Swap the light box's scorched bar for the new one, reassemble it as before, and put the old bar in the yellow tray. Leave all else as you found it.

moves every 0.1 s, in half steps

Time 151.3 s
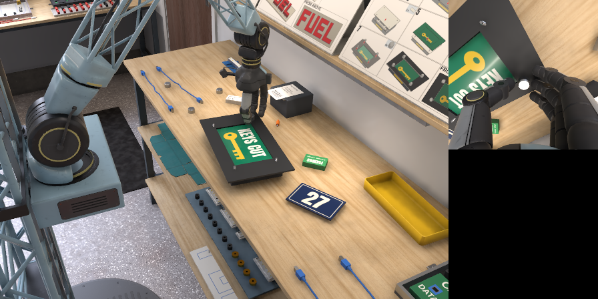C535 R514699583500600500533500594032t500471676i530526678m500526678r470526678e462550517

R497500501500596500500
R499500502500594500500
R500500500500594500500
R500500500500596500500
R499500502500596500500
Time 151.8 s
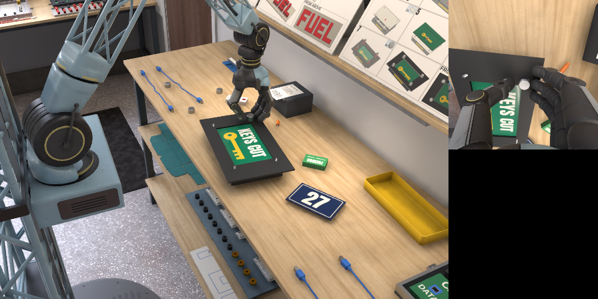C535 R514699583500600500595500532032t500471676i530526678m500526678r470526678e454549526

R501500503500596500500
R501500503500596500500e481500526
R502500501500596500500
R501500498500596500500
R500500500499596502500
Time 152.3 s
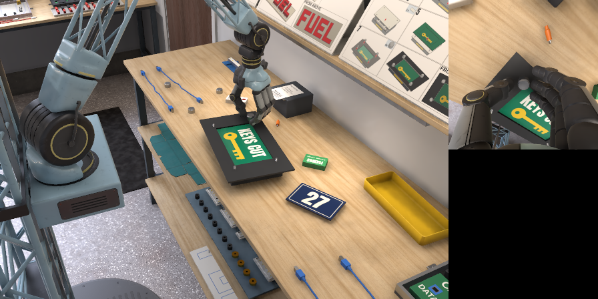C535 R514699584500600500577500437032t500471676i530526678m500526678r470526678e448549534

R502500501499596502500
R502502501500594500500
R500500500498594499500t500503500i500497500m500497500r500498500
R500500500498596499500t500505500i500495500m500495500r500496500
R502500501500590500500t500505500
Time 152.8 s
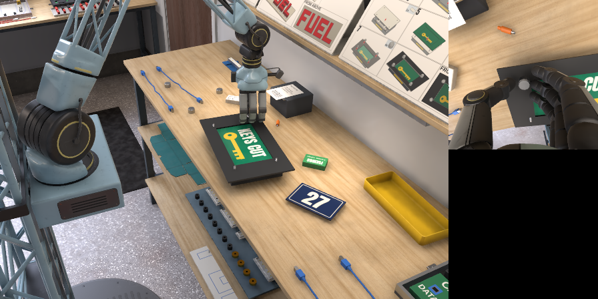C535 R514699584500600500497500400028t500473676i530524678m500525678r470525678e441550543

R501500498500556500500t500505500i500495500m500499500r500496500
Rt500504500m500501500r500496501
R500500500t500501500i500501500m500499500r500501501
Rt500504498i500499499m500496498r500500499
R500500500500492500500t500509496i500497498m500493498r500498498
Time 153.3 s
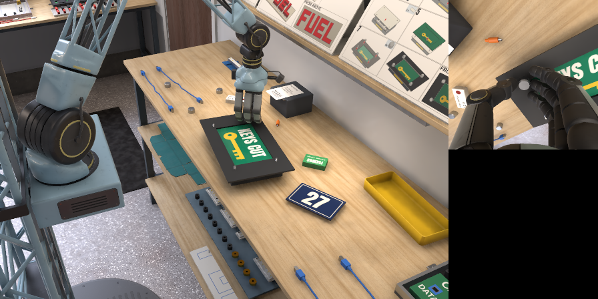C535 R515699584500600500473500404024t500477676i530520678m500524678r470522678e439551545

R500500500500460500500t500511496i500495498m500492498r500495498
R498498499500424500500
R498498499500406500500i500497500m500491498
R498498499500404500500t500510497i500498500r500498500
R499498497500404500500i500498500
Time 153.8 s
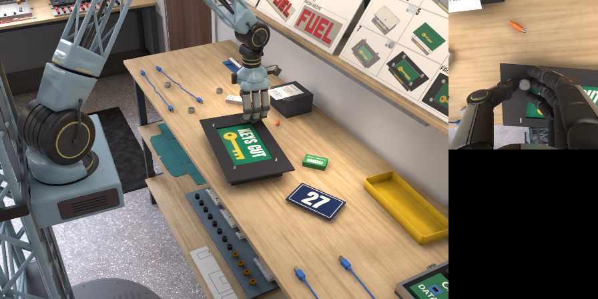C535 R514699584500600499538499407021t500480675i530515676m500524678r470517676e444550540

R499498497502404501500m500490497
R499498497502404501500i500498500m500489497r500498500
R499498497503404499500
R499498497501404498500t500510496
R502498496500404500500t500510497e530500461
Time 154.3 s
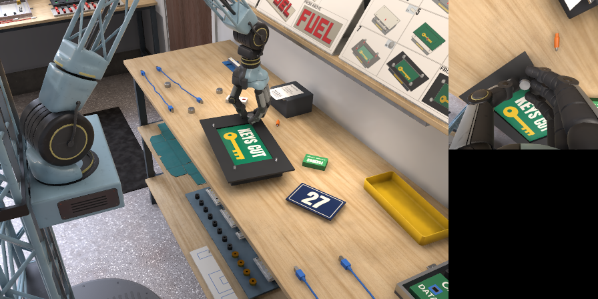C535 R514699584500600500594500465021t500480675i530513676m500524678r470515676e450548531

R501500498500404500500t500509497
R502498496502404501500t500508497i500501500r500501500
R501498498502406501500t500508497m500491497
R503500499500406500500t500506498i500502501m500491498r500502501
R503498499500404500500
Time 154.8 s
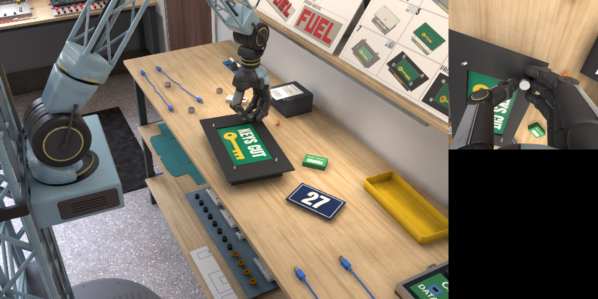C535 R514699583500600500580500560021t500480675i530513676m500524679r470515676e458549522

R503498499500404500500
R503500499500404500500
R500500500500404500500t500505498m500492498r500501500
R502500501500404500500i500501500
R502500501500404500500t500504499m500493498
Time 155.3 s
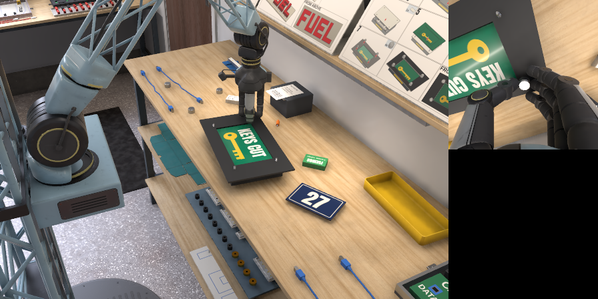C535 R514699583500600500502500600021t500479676i530515677m500524679r470517677e465551513

R502500501500406500500r500501500
R502500501500406500500t500506498m500493498e534518461
R502500501500404500500
R503500499500404500500
R500500500500404500500m500492498r500499500
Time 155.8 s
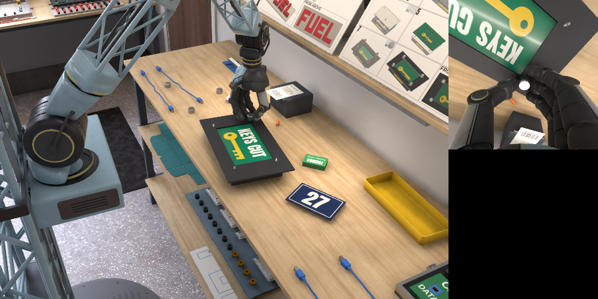C535 R515699583500600500422500563021t500479676i530515677m500523679r470518677e474556503

R500500500500404500500t500507498i500499500
R500500500500404500500
R501500503500406500500
R499500502500406500500t500505498
R499500502500414500500i500501500r500501500
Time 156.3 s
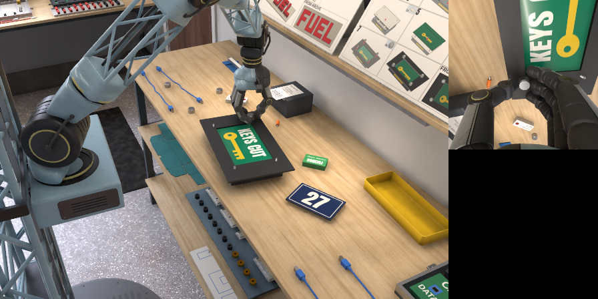C535 R515699583500600500403500477021t500479676i530514677m500524679r470517677e483563494

R498498499500448500500t500504499m500493497
R498494499t500503499
R498490499t500504499
R500490500t500503499m500493498
Ri500501500m500494498r500501500
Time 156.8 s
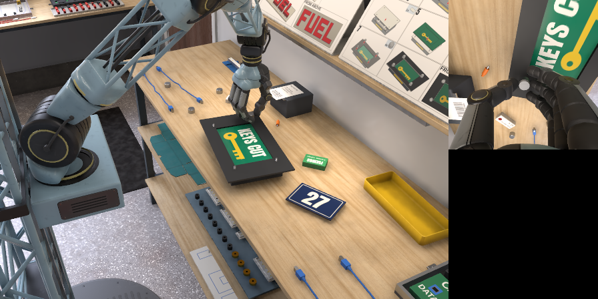C535 R515698583500600500410500456022t500479676i530515677m500523678r470518677e484564492

hold
hold
R500482500500504500500t500504499
R498466504500510500500m500493498
R492468516500516500500r500499500e490490506
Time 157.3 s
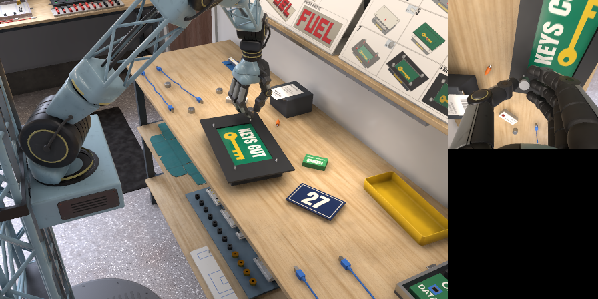C535 R514693584501600500408501460022t500478676i530516677m500523678r470518677e482562491

R486482533499524502500e495496524
R476494564499538502500t500505498i500499500e491498556
R464498589500550500500t500506498e486500580
R457500606500558500500t500507498m500492498r500499500e484504594
R457500610500562500500t500507498i500499500e482506598
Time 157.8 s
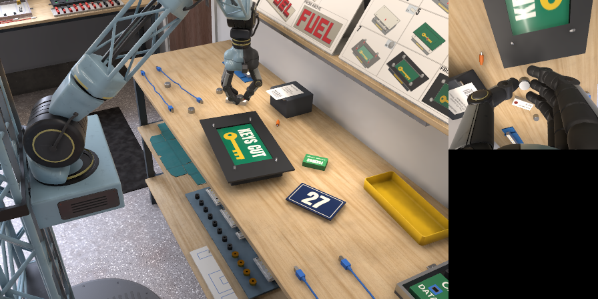C535 R506692605499600500400499503021t500479676i530515677m500524679r470517677e479562508

R456500612500562500500t500507498i500498500m500491498r500498500e478510598
R454500611500562500500m500490497e474512596
R454500611501564498500t500505498i500499500m500491497r500499500e471516595
R456500612501564498500t500504499i500501500r500501500
R456502612500562500500t500502499m500492498r500502500
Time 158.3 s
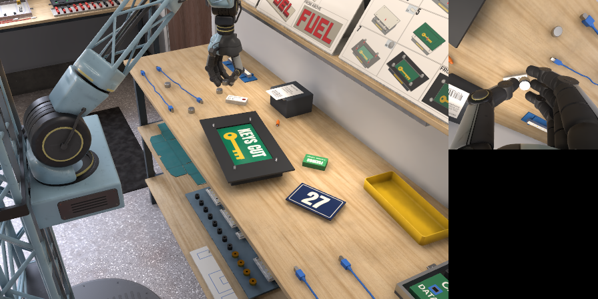C535 R494692633500600499416500554021t500480676i530514677m500524679r470516677e472567534

R454500611500562500500i500502500m500493498
R454500611501562498500t500502499r500502500
R454500611501562498500t500503499r500501500
R456500612503564499500t500506498i500499500m500492498r500499500
R456500612503564499500t500508498i500498500m500491498r500498500
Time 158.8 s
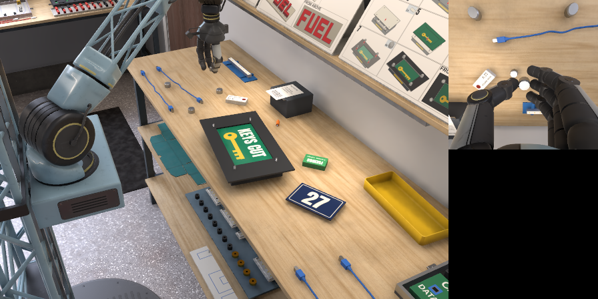C535 R482692663499600499461501592022t500479676i530516677m500524679r470518677e461576560

R456500612501562498500t500508497m500491497
R456502612501562498500
R457504608503562499500t500505498m500491497
R459510600503558499500t500503499i500501500m500492498r500501500
R469530578500552500500t500502500i500502500
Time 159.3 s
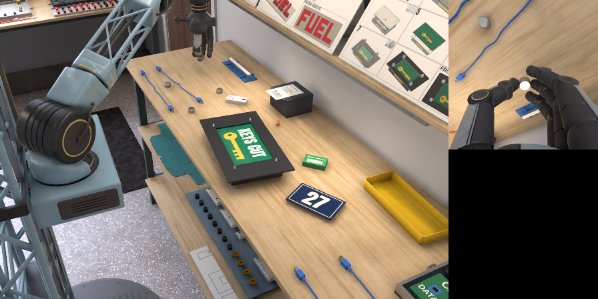C535 R468694695500600499523501597021t500480676i530514677m500524679r470517677e446595583

R480556552500546500500t500502500
R492576525503546499500m500493498r500501500e494550526
R498582508503544499500
R503568499503528499500r500501500
R503546499503510499500t500503499i500501501
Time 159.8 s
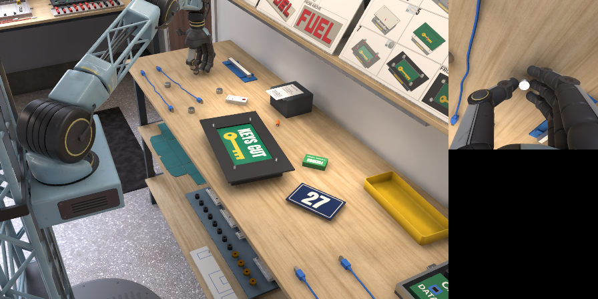C535 R466713700500600499555501584022t500478676i530516677m500523679r470518677e442610592

R502518496
R502504496500500500500
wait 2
Rm500496499
Rt500501500m500498500
Rt500499500m500501500
Ri500501500r500501500
Rt500499500i500502500m500501500r500502500
Rt500498500m500501500
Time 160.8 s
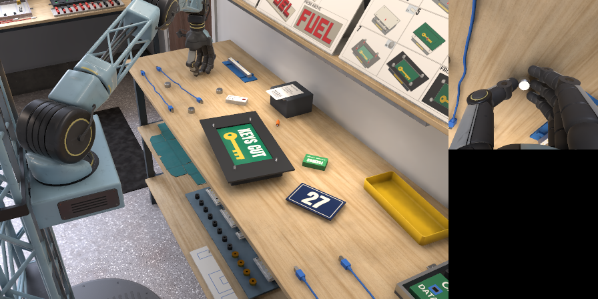C535 R467713700500600500555500583023t500478676i530518678m500524679r470519677e443610592

Rt500496500i500504500m500504500r500504500
Rt500491500i500509500m500508500r500507500
Rt500490500m500509500
Rt500490500m500508500r500505501
Rt500493500
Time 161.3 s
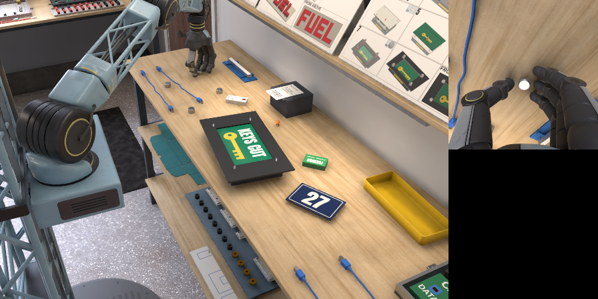C535 R467713700500600500555500583038t500470676i530526678m500531678r470526678e443610592

Rm500503500
R501498498500500500500t500499500m500501500
R501476498500502500500
R501446498500504500500t500505499i500498500m500497500r500498500
R500414496500508500500t500510498i500495499m500495499r500495499
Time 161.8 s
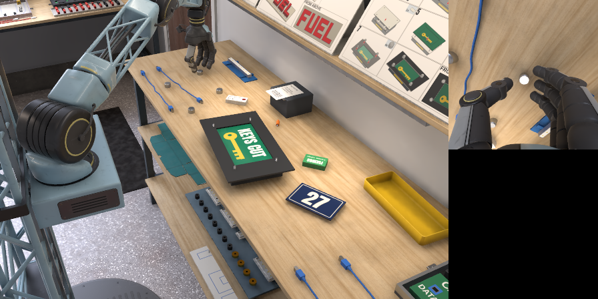C535 R467706700500600500557500582041t500468675i530526678m500532678r470526678e442607591

R502400490500512500500t500501500i500501500m500499500r500501500
R508414469500512500500t500501501i500502500m500497500
R514440442499510502500t500498501
R522470417499512502500
R527488402500514500500
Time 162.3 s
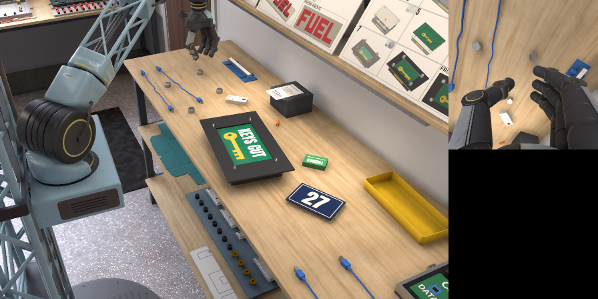C535 R471690686500600501567499575035t500470676i530527678m500528678r470527678e443587580

R528496389498514499500m500499500
R529498383497514501500e521422424
R529500383499516502500
R532498382499516502500
R530498381497514501500
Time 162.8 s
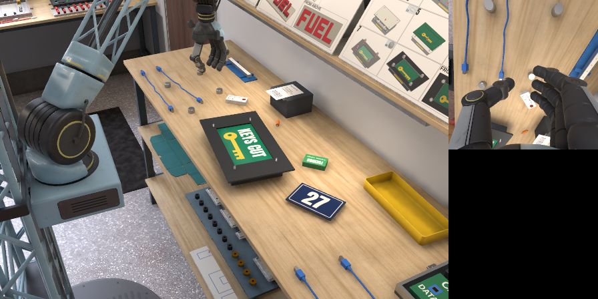C535 R478689658500600501576499566034t500470676i530527678m500528678r470527678e447565559

R529498383497514501500
R531500384499516502500
R530498381499516502500
R530500381497516501500
R531500384497516501500
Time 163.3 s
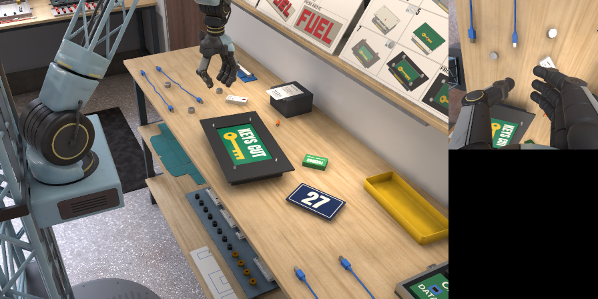C535 R487689622500600500585500553034t500470676i530527678m500528678r470527678e447551540

R531500384498514499500
R532498382498514499500
R530498381499516502500
R529500383499516502500
R531500384498514499500
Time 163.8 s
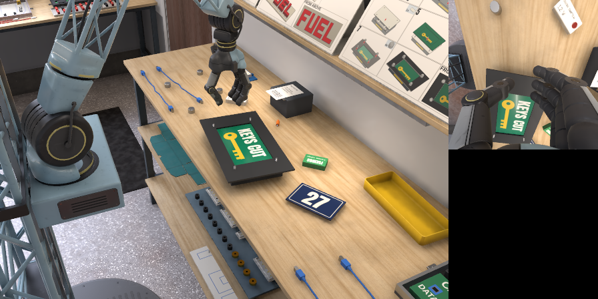C535 R496689590500600501592500540034t500470676i530527678m500528678r470527678e444542524

R531498384498514499500e493480444
R531500384497516501500
R529500388499516502500
R522500411500512500500
R515500436498508499500
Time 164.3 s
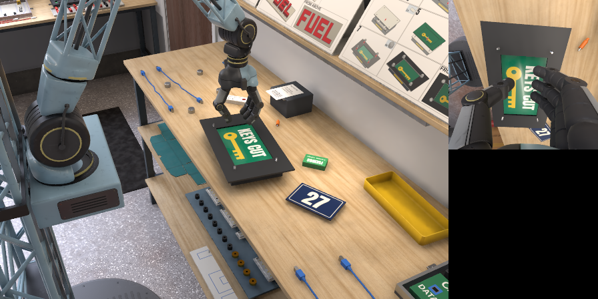C535 R503689562500600501596500528034t500470676i530527678m500528678r470527678e442537510

R510500465
hold
hold
hold
Rt500497501i500503501m500503501r500503501
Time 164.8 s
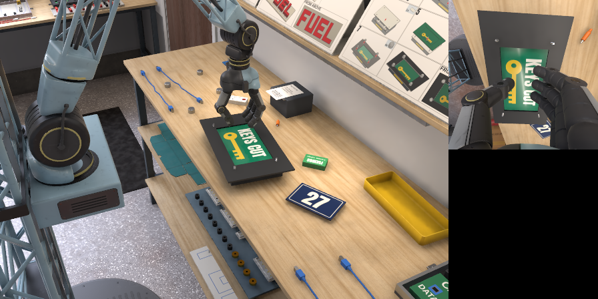C535 R504689560500600500596500527034t500470676i530527678m500528678r470527678e442537508

Rt500483503i500521503m500521503r500522503
Rt500448501i500547502m500547502r500550501
Rt500426489i500573489m500573489r500576487
Rt500429480i500570480m500570480r500562485
Rr500544481
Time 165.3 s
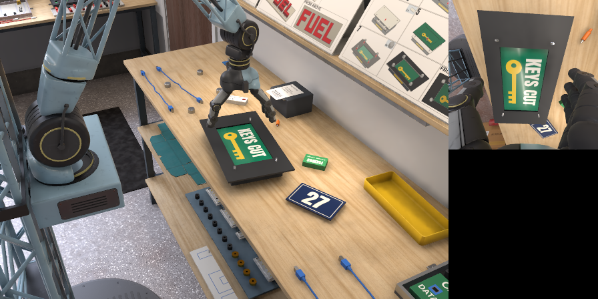C535 R504689560500600500596500527152t500399669i530604669m500604669r470603670e442537508

Rt500473484i500523487m500523487r500522487
Rt500487491i500509494
Rt500493494
hold
R499502497t500498498m500501499
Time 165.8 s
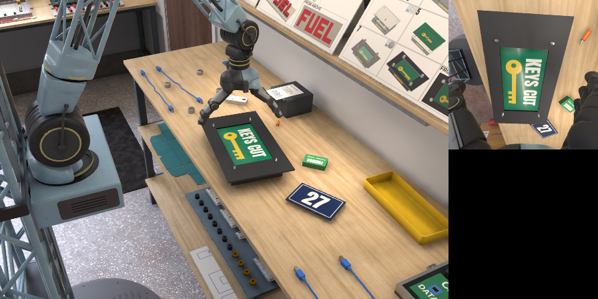C535 R504689560500600500596500527152t500382657i530618660m500618661r470618661e442537508

R503518484t500499499
R508540469502500496500
R512562457503502495500
R512574455503502495500
R507570470
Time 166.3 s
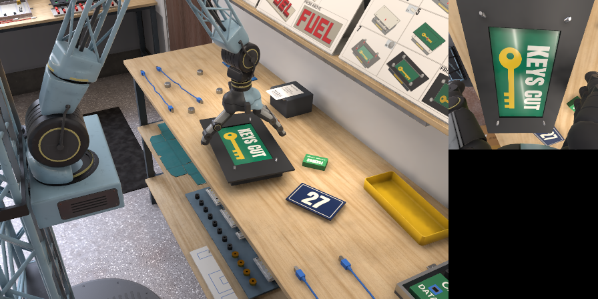C535 R507704551503600501596497526152t500381656i530619660m500619660r470618660e448540509

R503554488
R499528497499500497500
R498510499
hold
hold
Rt500501501i500498500m500498501r500499500
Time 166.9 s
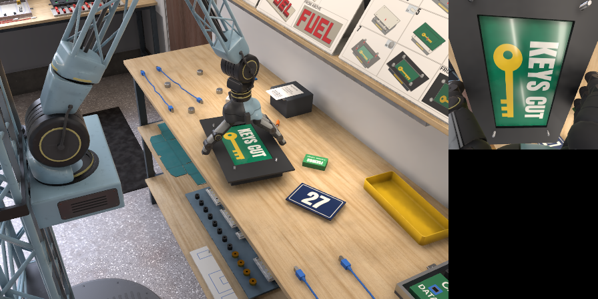C535 R507709550504600501596496526152t500381656i530619660m500619660r470618660e453543511

Rt500505505i500494503m500494503r500495503
Rt500508507i500491505m500491505r500491505
Rt500511509i500490507m500489507r500489507
Rt500503502i500499500m500499500r500501499
Rt500504503i500499501m500499501r500501500
Rt500510506i500496502m500496502r500497502
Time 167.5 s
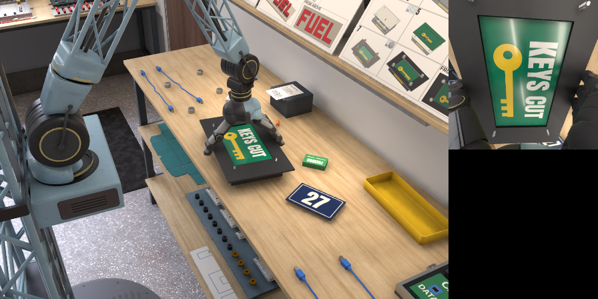C535 R507709550504600501596496526152t500386661i530612664m500612664r470613664e453543511

Rt500514508i500492504m500493504r500493504
hold
Ri500491505m500492505r500493504
hold
Rm500492505
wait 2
R500500500
R500498500
R500496500
R500494500
R500490500
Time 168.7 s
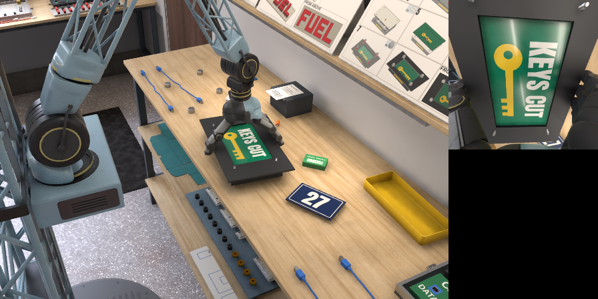C535 R507708550504600501596496526152t500388662i530610664m500611664r470612664e452543511

R500490500
R500490500
R500488500
R500490500
hold
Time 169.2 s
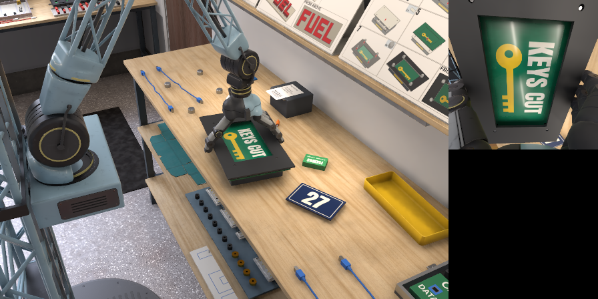C535 R507706550504600501596496526152t500388662i530610664m500611664r470612664e451542510

hold
R500496500
R500490500
R500488500
R500486500
R500482500
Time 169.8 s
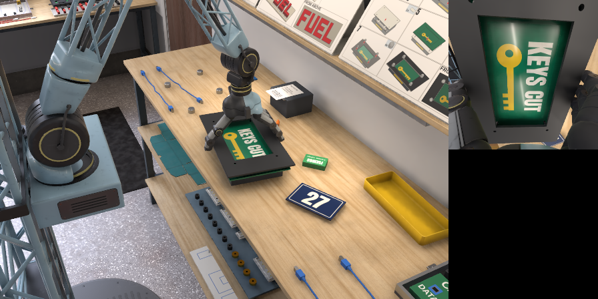C535 R507704550504600501596496526152t500388662i530610664m500611664r470611664e449541510

R500478500
R498472499
R498468504500498500500t500510507i500491505r500493504
R497472512
R492480521
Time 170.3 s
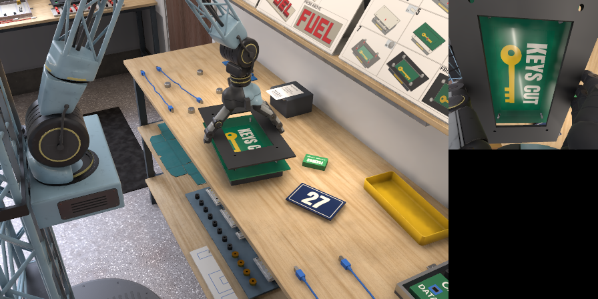C535 R507697551504600501596495527152t500387662i530610665m500611665r470611665e445538507

R487490532
R484496543500498500500
R481498553
R478498560500496500500
R477498562
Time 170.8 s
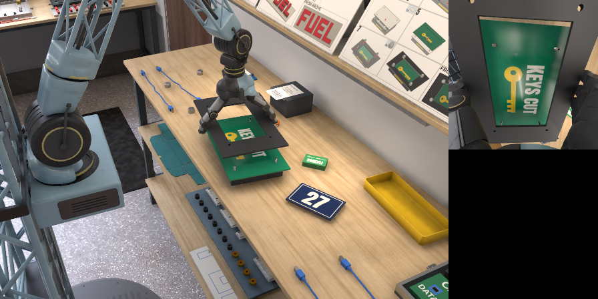C535 R502696564504600501596496529152t500387662i530610665m500610665r470611665e443538513

R478498560502498501500
R478498560502498501500
R477498562
R477498562500496500500
R478498560
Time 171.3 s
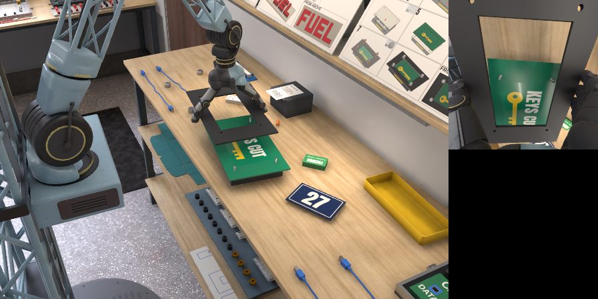C535 R496696580504600501595496531152t500387662i530610665m500610665r470611665e442540521

R478498560e504510524
R477498562502498501500
R478498560
R478498560500496500500
R477498562
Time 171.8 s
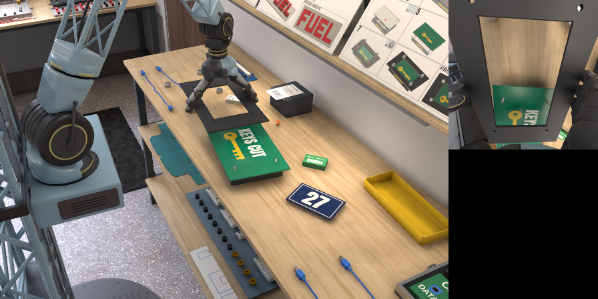C535 R489696597504600501594496533152t500387662i530610665m500610665r470611665e443543529

R477498562
R478498560502498501500
R478498560503496499500
R478498560
R477498562500498500500
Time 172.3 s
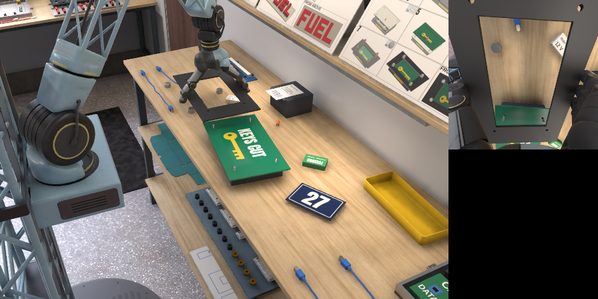C535 R483696614504600502594496535152t500387662i530610665m500610665r470611665e442547538

R477498562500498500500
R478498560
R476498560500498500500
R478498560502496501500
R477498562
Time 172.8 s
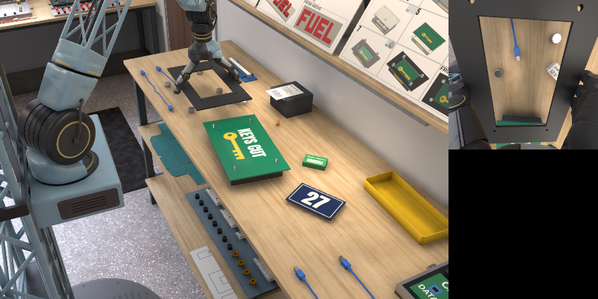C535 R477696631504600501593496537152t500387662i530610665m500610665r470611665e441552547

R480496561501498498500
R477498562501498498500
R476498560
R478498560502498501500
R478498560500496500500
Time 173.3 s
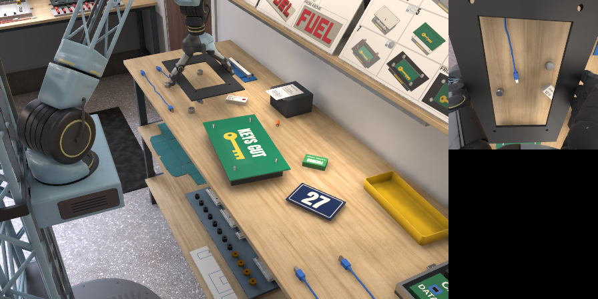C535 R471696646504600502592496538152t500387662i530610665m500610665r470611665e439559557

R480500557
R480502551
R486508540502498501500
R489518528
R495532515t500511506
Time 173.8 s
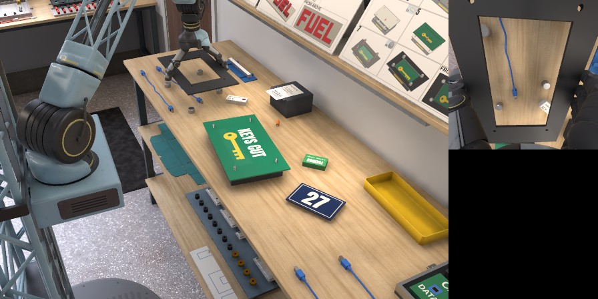C535 R466698660504600501591496540152t500387662i530610665m500610665r470611665e437565566

R497540505501498498500
R499542502e512520512
R500536500e513518510
R501520498e506510505
Re502502501
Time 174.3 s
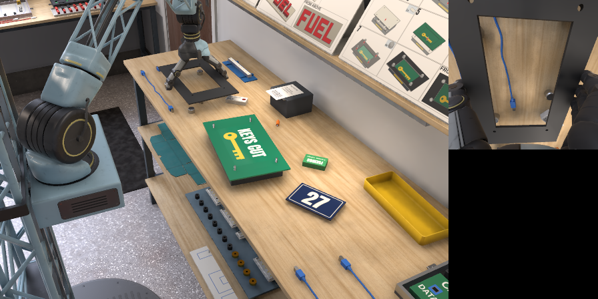C535 R466708661504600501591496541152t500387661i530610665m500610665r470611665e440570569

hold
hold
R501512498
R503524499
R502530501
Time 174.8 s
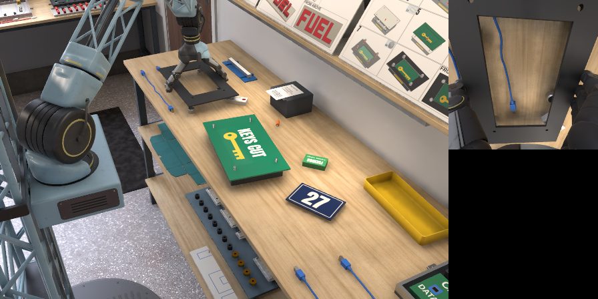C535 R466711661504600502591495541152t500387661i530610665m500610665r470611665e440572570

R500524500
R498520499
R500516500
R500508500
R501500498
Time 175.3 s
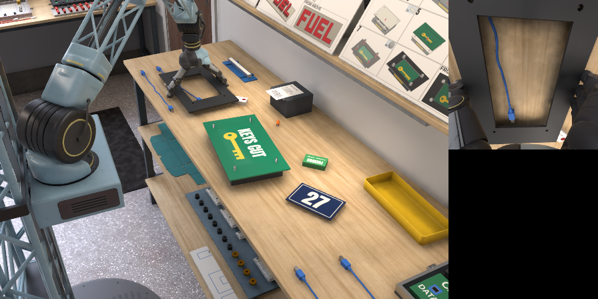C535 R466716661504600502591495541152t500387661i530610665m500610665r470611665e441575572

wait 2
R500500500t500508506i500494504m500495503r500495503
Rt500503502i500498501m500498501r500498501
Rt500500499i500501500m500501500r500501500
Rt500500499i500501499m500501499r500501499
Rt500499499i500501499m500501499r500501499
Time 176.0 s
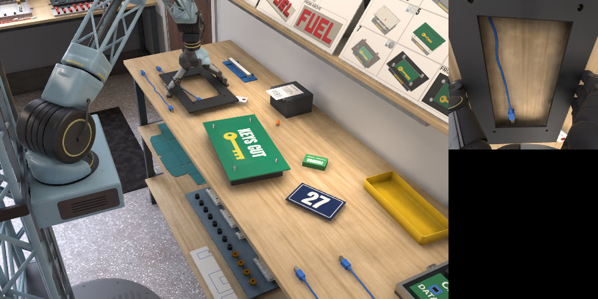C535 R466717661505600502591495541152t500386660i530611664m500612664r470612664e441575572

Rt500499499i500501499m500501499r500501499
Rt500498499i500504498m500504498r500504498
Rt500498499i500504498m500504498r500504498
Rt500499499m500503498r500503498
Rt500499499i500504498m500504498r500504498
R501496498t500498498r500503498
R501472498t500497498
R499442497t500499500i500498501m500498501r500498501
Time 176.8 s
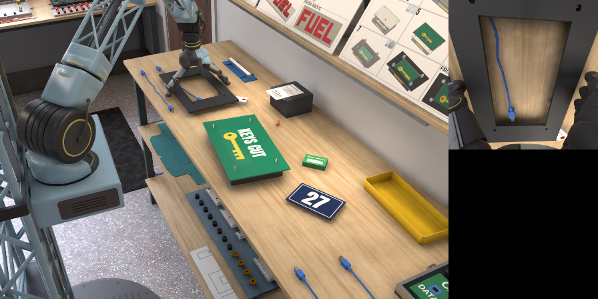C535 R466714661504600502591495541152t500383657i530618660m500619660r470619660e440573571

R499412497t500503503i500494503m500494503r500494503
R503400493499502502500t500505505r500494503
R511418472499504502500t500505504i500495502m500495502r500494503
R519446447499504502500t500502501i500499500m500499500r500499500
R530472417497504501500t500507504i500496502m500497502r500496502
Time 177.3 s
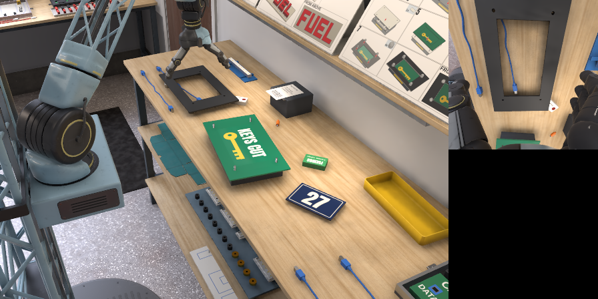C535 R468693655504600502592496539152t500386661i530611664m500612663r470612663e438561560

R539490395497504501500t500499500i500500501m500499500r500499500
R543498385499504502500t500504503i500497502m500497502r500497502
R542498383498504504500t500508505i500495503m500495503r500495503
R542496383498504504500t500499500i500500499m500501500r500501500
R544496384499506502500t500497498i500502499m500501499
